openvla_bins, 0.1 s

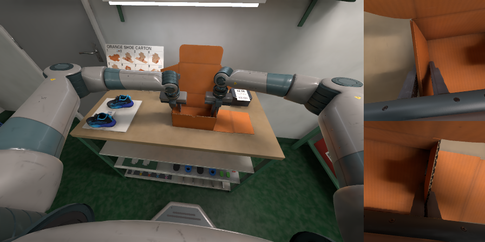R 184 -22 724, 0 66 75, 99 10 -9, 3. L -30 -69 730, 7 34 94, 99 9 -11, 25. Base. Head 6 49. Camera 547, 0 -66 -75

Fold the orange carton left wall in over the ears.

128 128 128 128 128 128 1 127 129 130 136 129 127 28 128 128 128 128 128
